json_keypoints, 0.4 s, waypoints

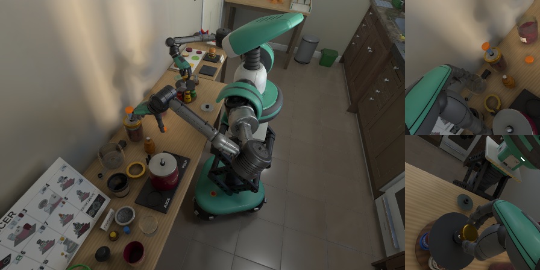R 445 -223 161, 0 1 -100, -95 32 1, 27, tips 15 26 124, 24 69 125, 5 68 125, -10 43 56, -22 42 51. L 345 391 355, 0 0 -100, -94 34 0, 96, tips 15 12 123, 21 -106 124, 4 -106 125, -13 -107 122, -28 -104 102. Base. Camera -7 931 996, 17 -64 -75, -95 -31 6
{"right": {"points": [445.2, -224.1, 281.0, 467.0, -230.7, 160.8, 422.4, -215.7, 161.1], "thumb": [15.2, 26.1, 124.2], "index": [24.0, 68.6, 125.5], "middle": [5.5, 67.7, 125.0], "ring": [-10.1, 43.1, 55.7], "little": [-22.1, 42.3, 50.7]}, "left": {"points": [345.5, 391.6, 474.7, 290.9, 411.1, 354.7, 400.0, 371.8, 354.7], "thumb": [15.1, 12.1, 123.0], "index": [21.1, -105.7, 124.2], "middle": [3.7, -105.8, 125.3], "ring": [-12.5, -106.9, 121.6], "little": [-28.1, -104.4, 102.2]}, "base": [0.0, 0.0, 0.000]}

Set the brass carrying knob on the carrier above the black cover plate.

{"right": {"points": [445.5, -222.8, 281.8, 460.0, -226.1, 161.7, 428.6, -219.5, 162.0], "thumb": [16.8, 42.4, 120.0], "index": [22.9, 59.1, 122.5], "middle": [5.5, 59.5, 122.3], "ring": [-10.4, 42.5, 55.7], "little": [-21.5, 41.9, 51.0]}, "left": {"points": [345.1, 391.5, 474.9, 290.5, 411.0, 354.9, 399.6, 371.6, 355.0], "thumb": [15.1, 12.0, 123.1], "middle": [3.6, -106.1, 125.7]}, "base": [0.0, 0.1, 0.000]}
